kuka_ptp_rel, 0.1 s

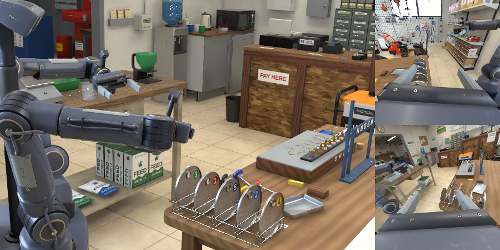R joints -24 -6 -41 92 54 87 96, 399 -218 415, 33 92 -22, 92 -37 -15, 95. L joints 13 -23 -13 108 55 86 81, 314 221 406, 46 -86 -22, -89 -45 -10, 106. Torso joints 421. Camera 157 -1431 793, 22 93 -29, 98 -22 3

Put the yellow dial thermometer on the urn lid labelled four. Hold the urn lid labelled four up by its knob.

R: PTP_REL {A1 0.11, A2 1.66, A3 -0.12, A4 0.52, A5 -0.14, A6 -1.78, A7 -4.82}
R: GRIP(86.9)
L: PTP_REL {A1 -0.02, A2 3.17, A3 1.24, A4 -1.38, A5 -1.94, A6 -2.13, A7 -0.39}
L: GRIP(98.0)
